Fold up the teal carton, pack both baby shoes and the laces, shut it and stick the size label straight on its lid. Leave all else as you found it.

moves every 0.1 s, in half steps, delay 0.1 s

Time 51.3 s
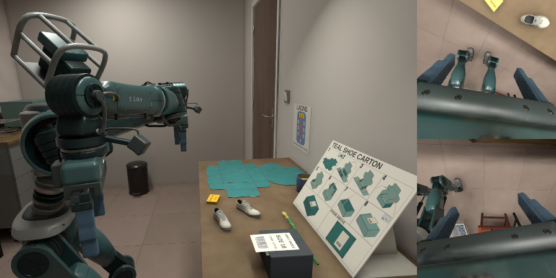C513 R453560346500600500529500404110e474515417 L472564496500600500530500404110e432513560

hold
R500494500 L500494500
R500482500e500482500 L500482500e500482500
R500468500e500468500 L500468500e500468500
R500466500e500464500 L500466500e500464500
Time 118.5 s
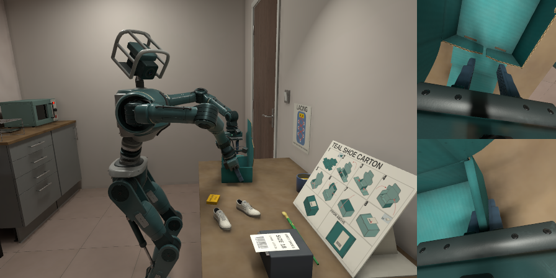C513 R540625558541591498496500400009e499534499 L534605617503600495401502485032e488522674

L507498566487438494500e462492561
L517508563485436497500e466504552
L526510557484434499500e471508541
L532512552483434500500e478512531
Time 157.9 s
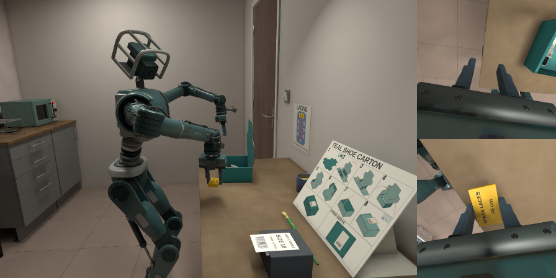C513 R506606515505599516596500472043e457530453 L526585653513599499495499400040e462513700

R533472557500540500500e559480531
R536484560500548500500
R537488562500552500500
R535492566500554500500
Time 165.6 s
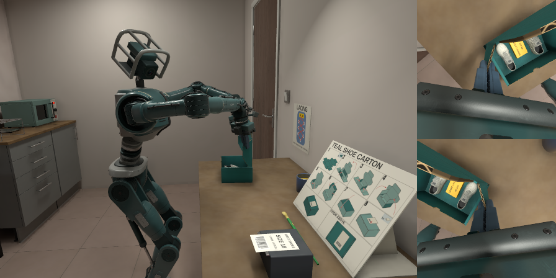C513 R545582554523596513554498416002e492521485 L547582614522596483438500422002e484510675

R482504526503572492500 L480504476497428493500
R482506526505566486500 L480506476495432489500
R476512524506556477500 L475512480493442478500
R469518520506546467500 L469518485493454468500
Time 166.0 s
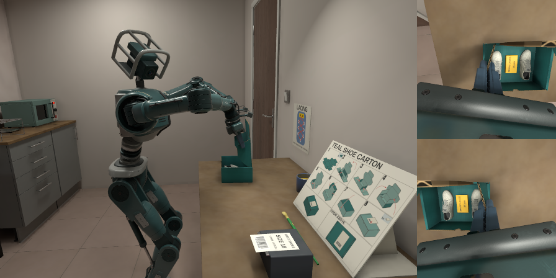C513 R541583559535594500506498400002e494518491 L543583609535594495485501401002e484504670

R462526515504530456500 L462526491493470458500e502502497
R460534509502514452500 L461532497494484452500e510532507
R459542506499504446500 L461540500495494448500
R461546504497502444500 L464544499496498446500e526582501
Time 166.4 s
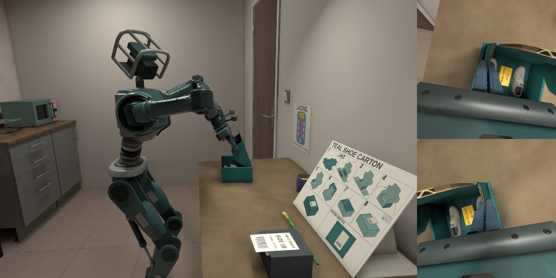C513 R533588561563577494487503401002e497522495 L535588608563577499503497400002e486508671

R466552503497500444500 L468550500497500444500e528618502
R471554504497500444500 L471550499497500444500e520644502
R476554503497500449500 L478550499498500447500
R481548503496500453500 L483546500499500453500e496632492
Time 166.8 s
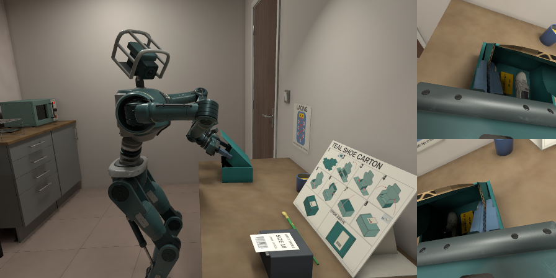C513 R527598562589545493489506401002e501537507 L528598608589546498501493400002e490534671

R489540502496498463500e495584535 L488538499499500463500e484612501
R492530504497498473500e488574511 L493528500500500473500e482586502
R496518502498500486500 L498516499500500486500e488544499
hold
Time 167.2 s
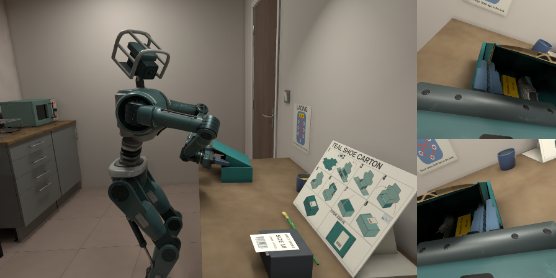C513 R524605562597521493491507401002e500551512 L526605608597522498500491400002e487552671

hold
L501500498
R499502502499500502522 L501500498503500500522
R499502502497500500500e499506494 L500500500504502501500
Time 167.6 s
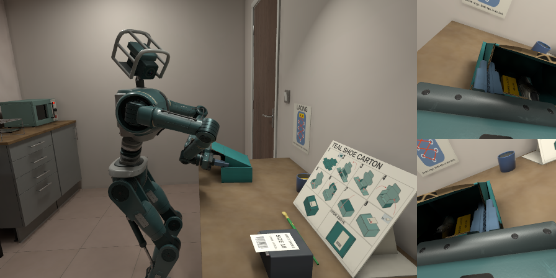C513 R524605562598521493491508401008e500551512 L525606608598521497499491400004e487552671

R494502498494498501500e495512487 L496498502506502502500e492506511
R470494494493496507500e490516473 L470492508510502507500e481516531
R445486484490494515500e485520455 L442482516514500512500e470522540
R440480475494490523500e477512428 L431474508516500523500e472520539
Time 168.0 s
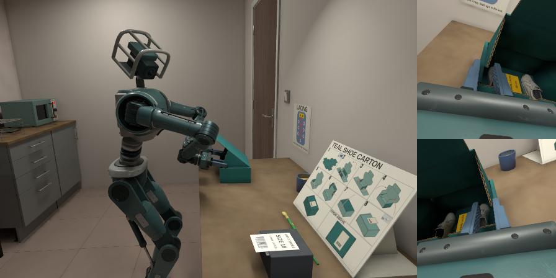C513 R518604561597526496495503400024e498554507 L519604609596526497497497400024e483555676

R455482459498486530500e467494397 L439470506520500534496e481504523
R483484444503484541500e448466358 L452464503526500543500e503478507
R509486438506484551500e431428344 L461454500532500549500e521456491
R535488444510484558500e422400360 L466438493537508552500e528438485
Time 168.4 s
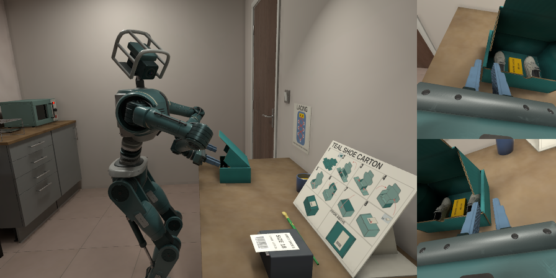C513 R513600551585553506504504400024e488547480 L508596610585553504496514401020e483551678

R554488455512486560500e426398397 L469426488538518551500e528422481
R568488469514490556500e448414442 L476418486538528544500e527392480
R576490482514492554500e478454480 L482416480536534535536e519366477
R586494492513494551500e507458507 L490422476535540527500e507374480
